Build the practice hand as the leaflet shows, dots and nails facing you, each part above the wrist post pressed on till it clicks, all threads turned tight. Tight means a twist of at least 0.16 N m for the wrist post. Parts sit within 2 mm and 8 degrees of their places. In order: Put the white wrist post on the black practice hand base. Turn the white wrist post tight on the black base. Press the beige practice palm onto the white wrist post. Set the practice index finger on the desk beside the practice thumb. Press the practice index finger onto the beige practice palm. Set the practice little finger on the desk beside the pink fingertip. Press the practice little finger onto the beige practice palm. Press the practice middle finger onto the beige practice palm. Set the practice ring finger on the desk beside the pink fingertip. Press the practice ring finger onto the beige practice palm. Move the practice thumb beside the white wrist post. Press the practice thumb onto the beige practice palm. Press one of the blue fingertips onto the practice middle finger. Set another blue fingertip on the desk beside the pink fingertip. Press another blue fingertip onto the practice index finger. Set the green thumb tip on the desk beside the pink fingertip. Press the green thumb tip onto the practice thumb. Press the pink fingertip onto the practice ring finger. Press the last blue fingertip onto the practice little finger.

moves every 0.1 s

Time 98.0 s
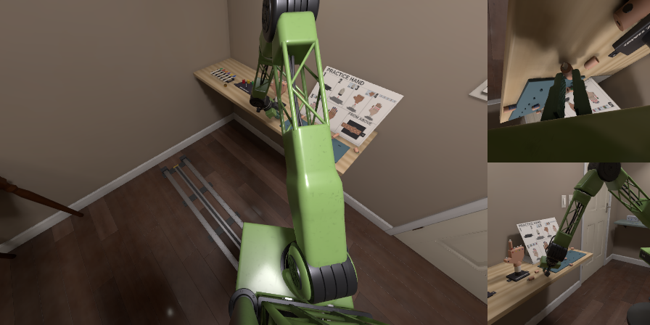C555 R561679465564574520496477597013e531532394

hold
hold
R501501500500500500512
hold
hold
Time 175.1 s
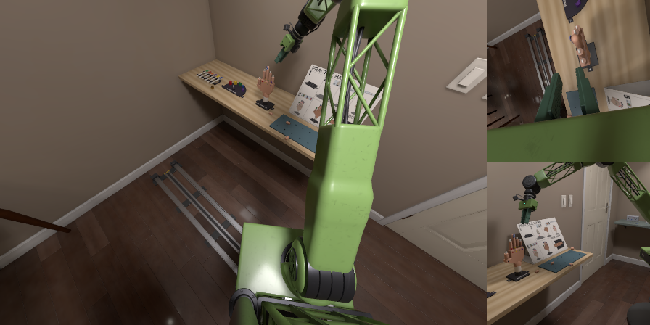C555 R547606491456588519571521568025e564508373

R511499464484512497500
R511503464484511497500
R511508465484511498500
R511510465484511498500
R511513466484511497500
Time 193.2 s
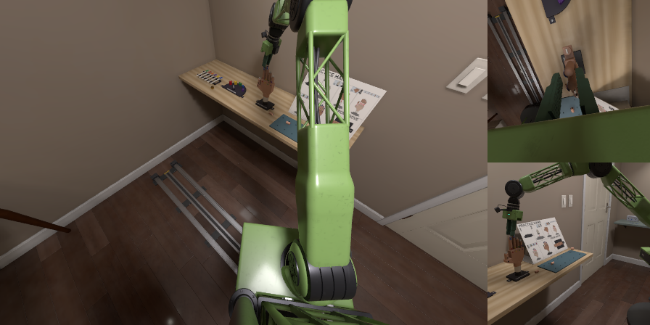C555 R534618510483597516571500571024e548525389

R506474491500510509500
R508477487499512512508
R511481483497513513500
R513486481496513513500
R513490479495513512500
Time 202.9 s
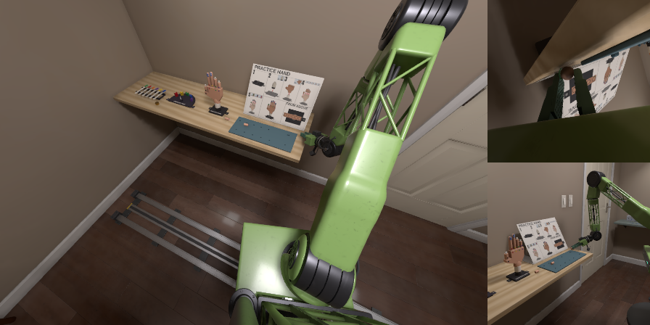C555 R590679430466544583406486469019e615536383

R500493500
R500485500500499500500
R499479500502497497500
R498478501503494494500
R494477501505491491500
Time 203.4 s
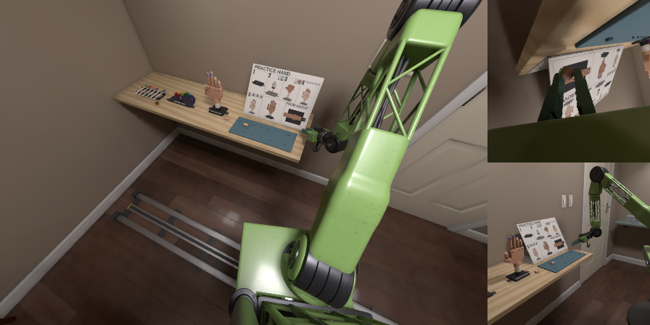C555 R590670431464544582407493463019e613528378

R492477503506488489500
R488479505506487488500
R486480505507486488500
R483483505507486488500
R482486506507487489500
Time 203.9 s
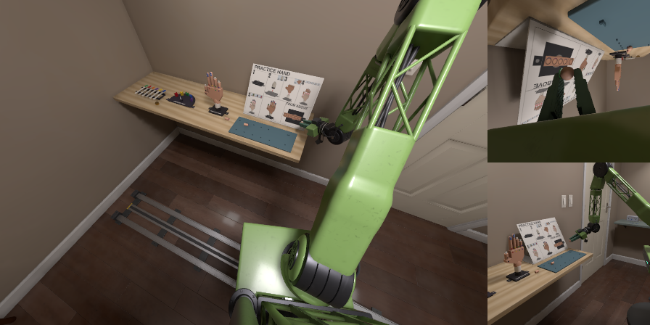C555 R582659433453543577421519442019e607518372

R481487507507487489500
R482489507506486489500
R481490507507486489500
R480491507507486489500
R480493507507486489500
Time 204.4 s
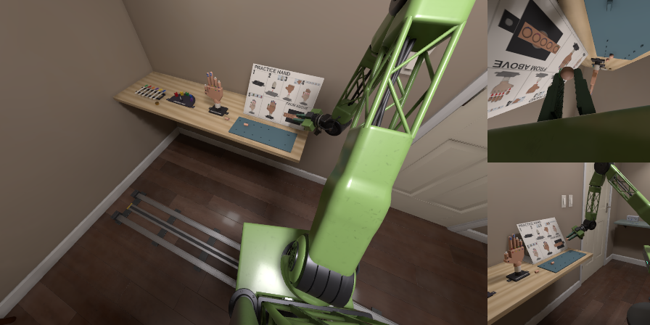C555 R572654437443544569445542428019e599513370

R479493506507486489500
R479494507507487489500
R480494507508487490500
R479495507508486490500
R480496508508486490500
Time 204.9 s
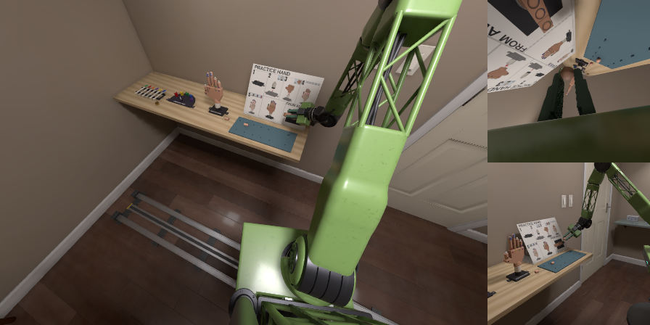C555 R560651441436547560475561425019e591510370

R480496507508486490500
R479497507508486490500
R479498507508487490500
R479498507508487490500
R480498507508486490500
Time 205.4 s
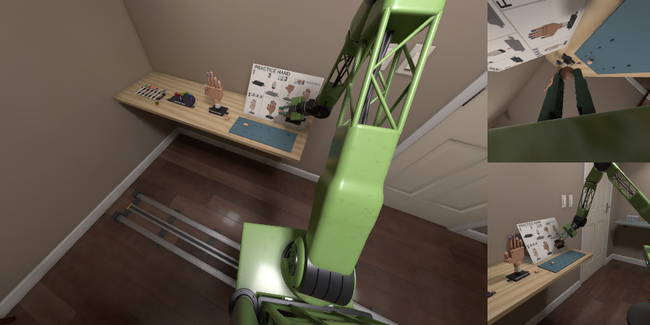C555 R549649445431552551507574433019e583509371

R480499507508486490500
R480500507509486490500
R480500507509486491500
R480500507509487491500
R480500507509487491500
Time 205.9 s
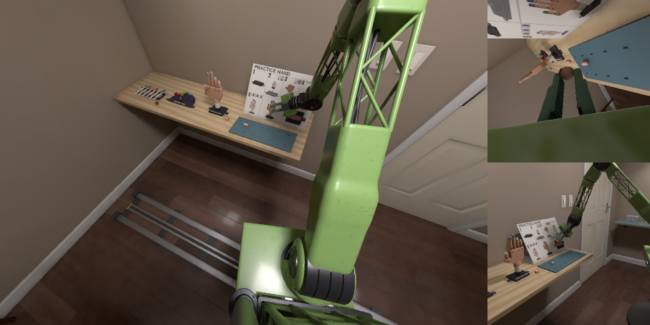C555 R538649449429557541536580452019e575509373

R479500507509486491500
R480502508509486491500
R480502507509486491500
R480502507509486491500
R480502507509486492500
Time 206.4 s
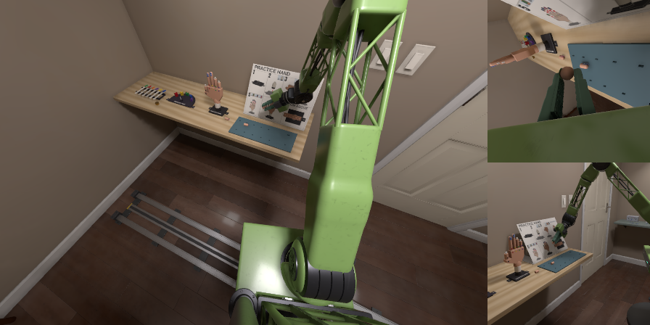C555 R527650453429563532559578479019e567510375

R480503507509486492500
R480504507510486492500
R480504507510486492500
R480504507509486492500
R480504507509486492500
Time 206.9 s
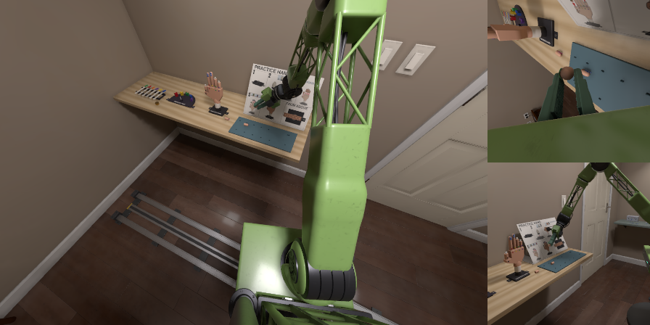C555 R516652457431568525572569510019e558512378

R480505507510486492500
R481506507510486492500
R481507507509486492500
R480507507509485492500
R481507507509485492500
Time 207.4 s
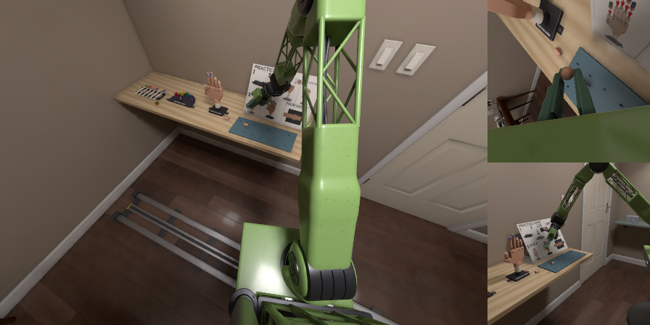C555 R505656460436574519574553542019e549515381

R481508507509485493500
R481509507509485493500
R481510507510485493500
R482511506510486493500
R483512507509486493500
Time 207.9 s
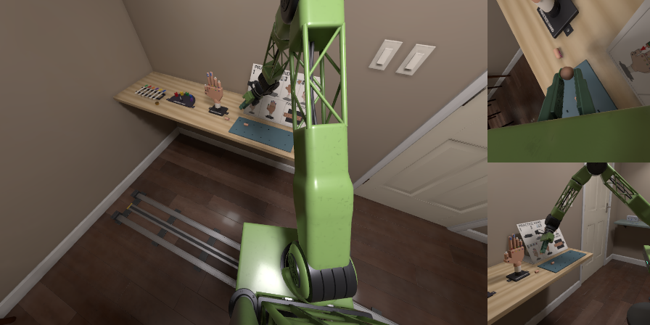C555 R495661464441580515564534569019e540519384

R483513507509485493500
R483514506508485493500
R484516505508485493500
R486518505509484493500
R488519505508484493500
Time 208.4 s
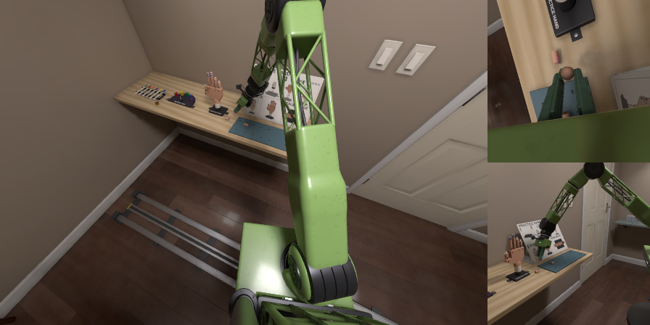C555 R487670467448585512543514589019e532525388

R489521504507485493500
R492522503507485493500
R496521502507486493500
R498520500505491495500
R498518500502495498500
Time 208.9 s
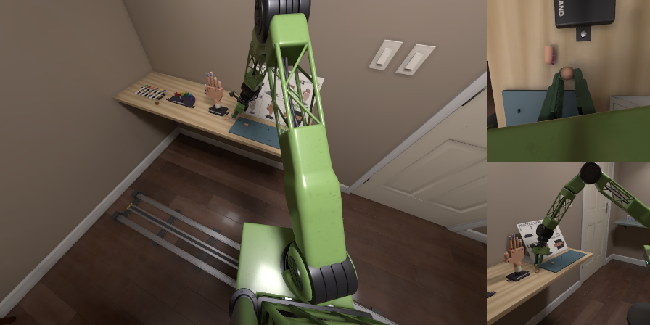C555 R483681468455589510522500598019e526533393

R500511500
hold
hold
hold
R500500500
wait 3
R500500500500500500510
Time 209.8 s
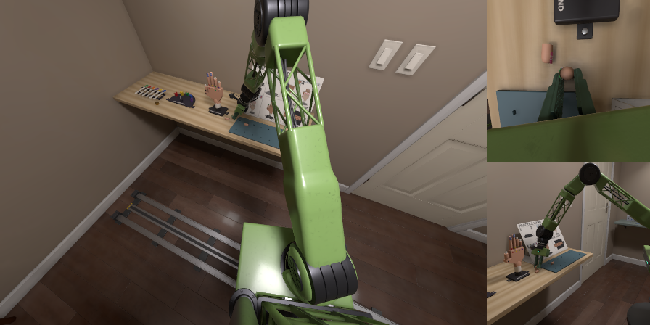C555 R484683469455589510521500598019e525534394

R500500500500500500508
hold
hold
R500498500
R502493500
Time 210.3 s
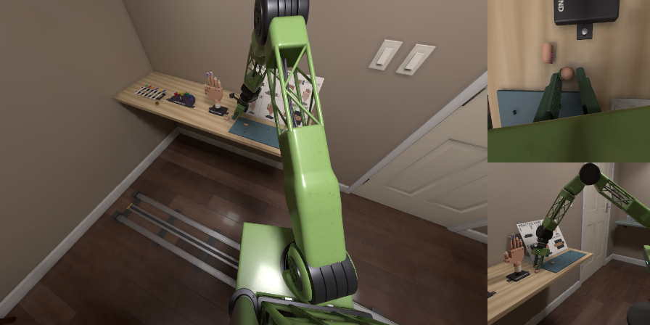C555 R484682468455589510521500598027e525534394

R505486499
R508479498501500500500
R512472499501501500506
R520466501502502500500
R529465503503504500500
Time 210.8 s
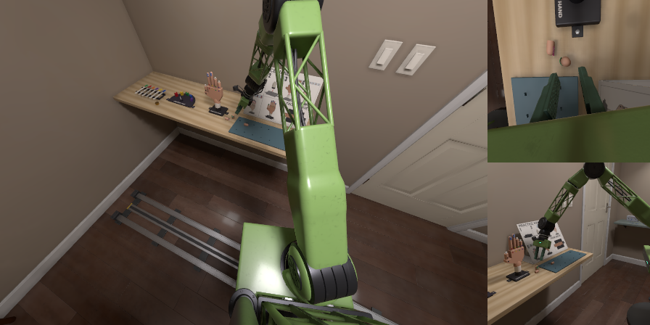C555 R491668468456589513523497597033e530525388

R537469505503505500500
R540478506501505500500
R539487506499506498500
R531491505498506497500
R515496502
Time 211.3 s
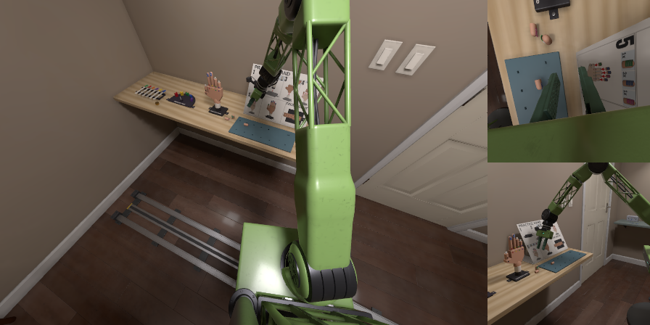C555 R510658471459590518533496594033e542517382

R504500501
R500501500500500499500
R500500500
hold
B500500503
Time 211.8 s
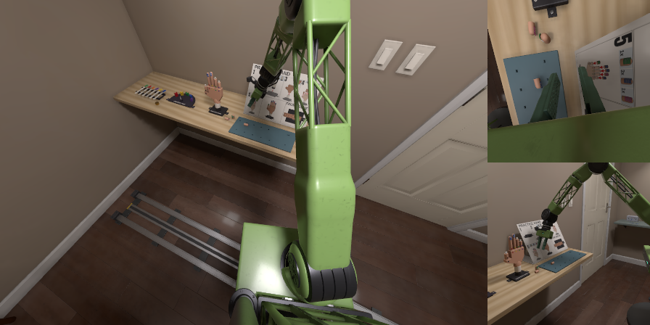C555 R510659471460590518533496594033e542517382

B500500514
B500500530
B500500546
B500500558
B500500564
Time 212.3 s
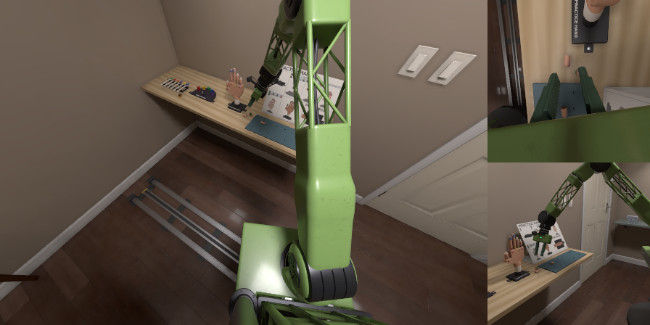C555 R510659471460590518533496594033e542517382

B500500563
B500500557
B500500545
B500500530
B500500513
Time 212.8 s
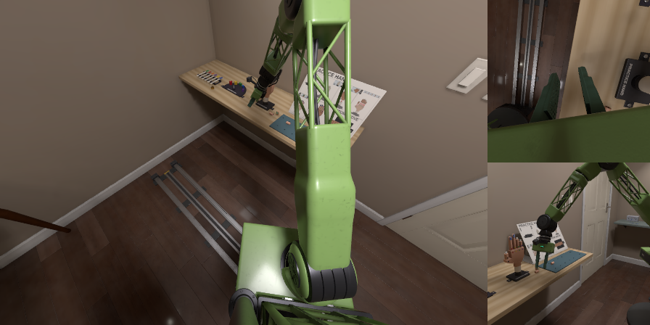C555 R510659471460590518533496594033e543517382

hold
hold
hold
hold
R501494500
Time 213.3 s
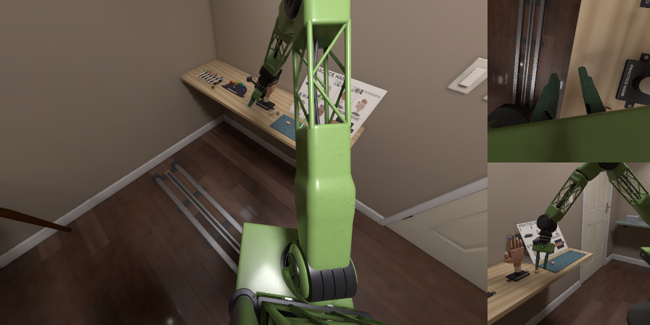C555 R510658471460590518533496594033e542517382

R504486500
R509479500500501499500
R517476502499502498500
R530477504496506495500
R543483506493510492500
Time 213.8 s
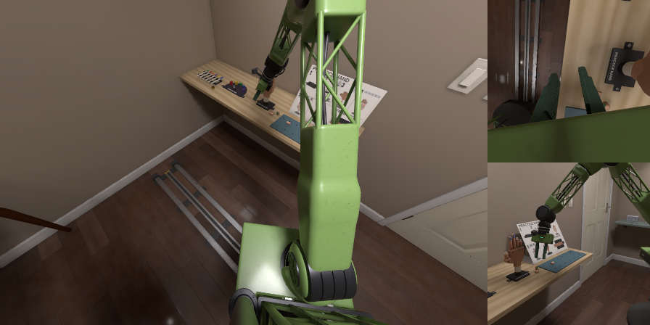C555 R521647472466593517539498592033e546511377

R549492508492511490500
R552502508492512489500
R551513508492512489500
R549519507493512489500
R545528507492512488500
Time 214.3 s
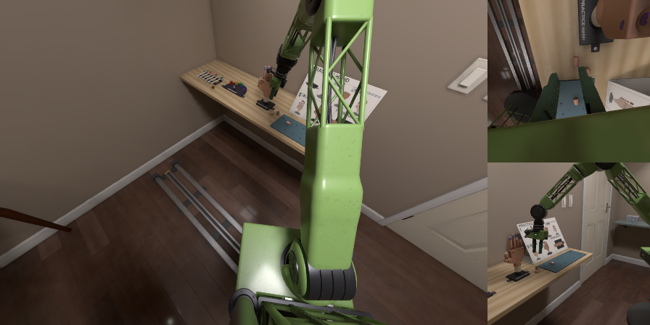C555 R548652476487599508558501581033e554515381

R539535506492511489500
R530540505494509491500
R522539502496507493500
R511532501
R505525501
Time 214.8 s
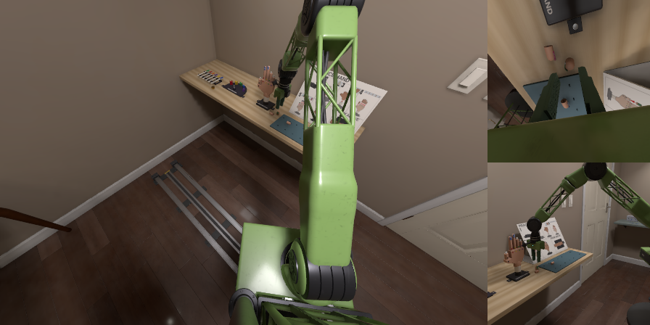C555 R560671478500600500568500573033e557528392

R501513500500500499500
hold
hold
hold
R501511500500499500500
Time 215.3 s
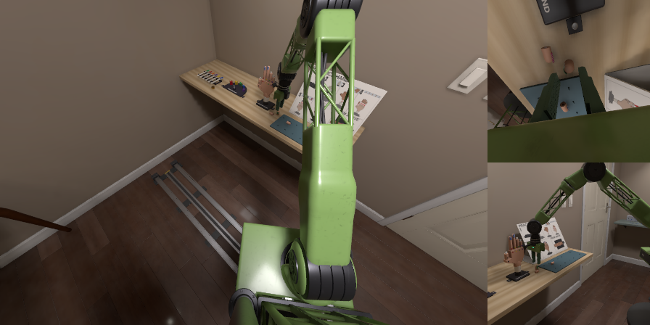C555 R560673478500600500568500573033e557530394

R501520500500498500500
R500522501
R500516500
R500512500
R500508500
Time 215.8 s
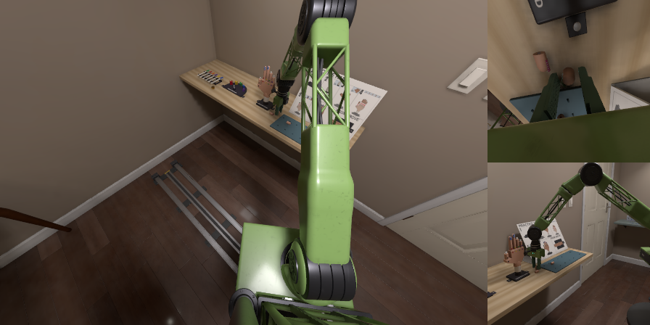C555 R560683478500600500567500574033e557536397

hold
R500500500
R500500500500500500467
hold
hold
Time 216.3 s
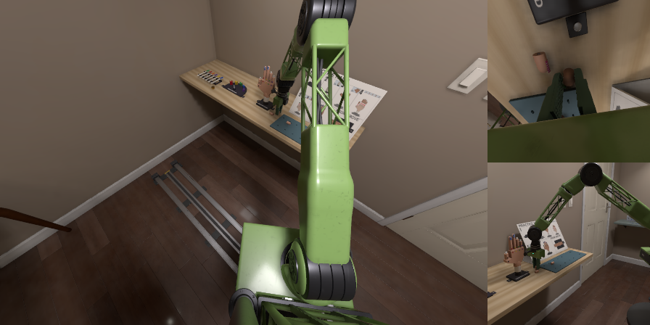C555 R560683478500600500567500574020e557536398

hold
hold
hold
hold
hold
R500493500
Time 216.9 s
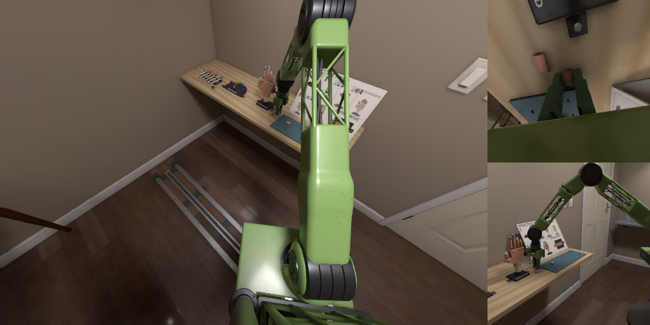C555 R560683478500600500567500574019e557536398

R500485500
R500475500499500500500
R500469501498500501500
R499459502496500501500
R497451503495500500500
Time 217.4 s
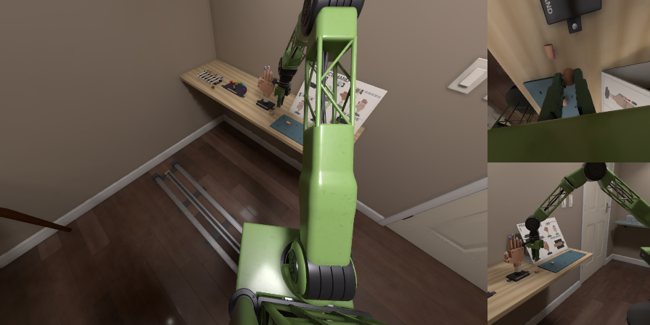C555 R560665478499600496567503574019e557529393

R495449505495501500500
R494449507495502500500
R493450509495502500500
R491451511496502499500
R489452513497502499500
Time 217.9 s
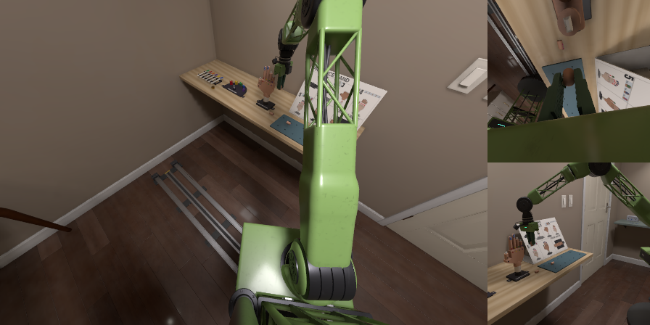C555 R556637483500599488569508572019e555523388

R488452516
R486454519502501500500
R483456522505501500500
R480459526508501500500
R478465531509500500500
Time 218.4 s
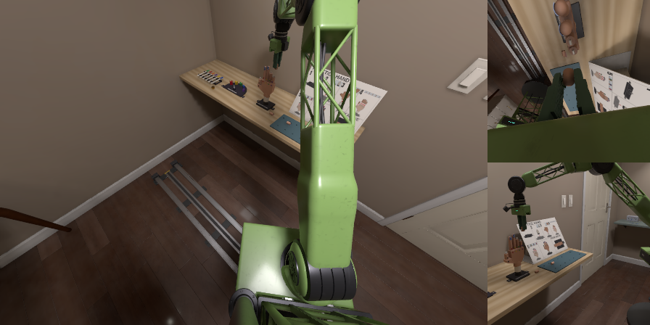C555 R547613495500600496571503571019e550521386

R474473536510500500500
R471484540509500501500
R471503540507499501500
R473520538505498501500
R477536529502498500500
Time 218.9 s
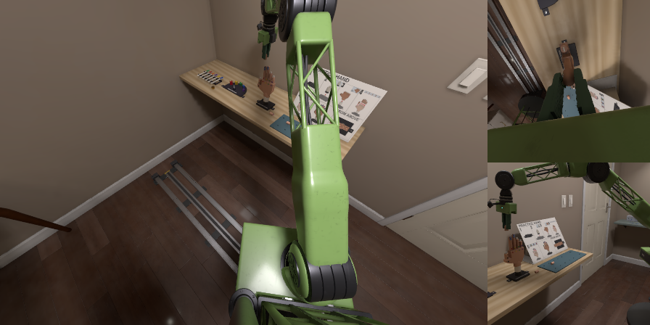C555 R532612515499600508569495572019e542532395

R485544519499499500500
R492547507497499500500
R496546499495499500500
R498535494495500499500
R500525493496500499500
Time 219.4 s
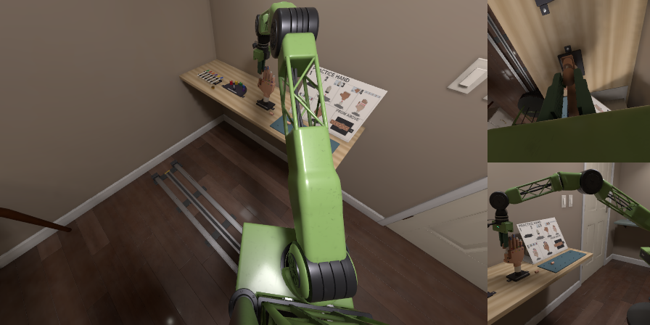C555 R529635517500600500568499573019e539547403

R500512495498500500500
hold
hold
hold
hold
R501503500
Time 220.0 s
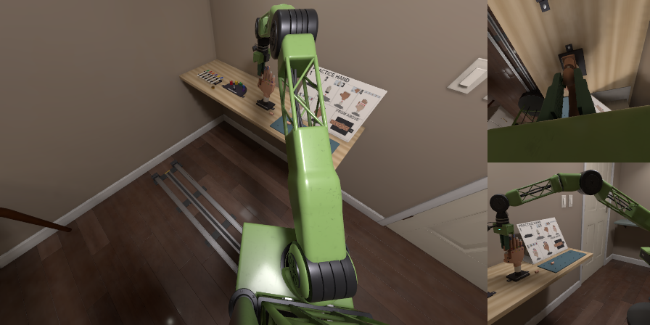C555 R529637516500600499568500573019e539547404

R501505500500501500500
R501506500
R500505499
R500505500
R500504500
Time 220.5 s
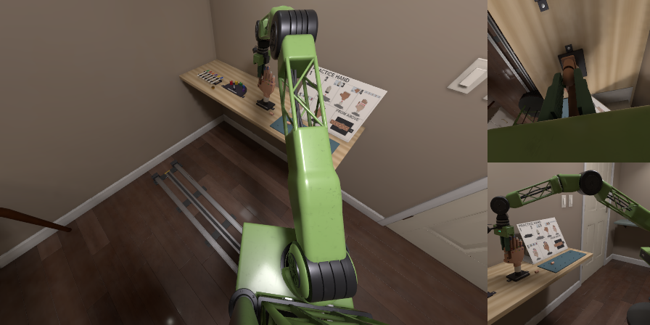C555 R529639516500600500569500572019e539548405

R500506500
R500506500
R500507500
R501508500
R501509500
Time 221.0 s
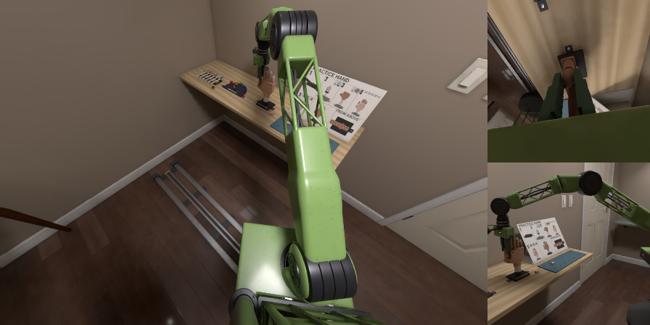C555 R529641516500600500569500572019e539548405

R500511500
R500509500
R500500500
R501500500
hold
